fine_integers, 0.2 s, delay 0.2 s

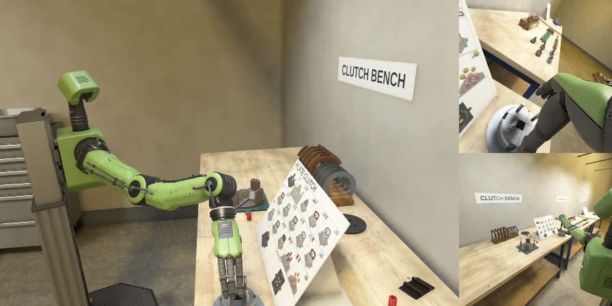R 311 -833 106, 4 -4 -100, -40 -92 2, 96, tips 15 -12 123, 21 104 125, 4 106 125, -12 107 122. Base. Camera 20 -1437 646, 41 85 -32, 89 -45 -5
31122,-83328,10641,30443,-6322,691,9600,1513,-1187,12312,2116,10387,12486,387,10649,12529,-1226,10707,12181,0,0,0

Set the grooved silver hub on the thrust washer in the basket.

31124,-83323,8914,30421,-6630,616,9600,1520,-1157,12387,2128,10570,12417,393,10667,12500,-1235,10643,12157,0,0,-2
